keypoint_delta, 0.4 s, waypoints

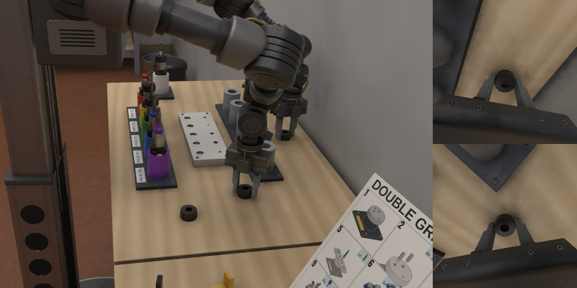R 117 722 1095, 0 100 0, 92 0 -39, 41. L 265 721 1439, -1 100 0, 90 1 44, 41. Base. Camera 738, 3 47 88, 100 -6 0

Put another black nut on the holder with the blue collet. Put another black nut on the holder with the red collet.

R488473511537500481466500522 L487472503490500498511500501 B500500500
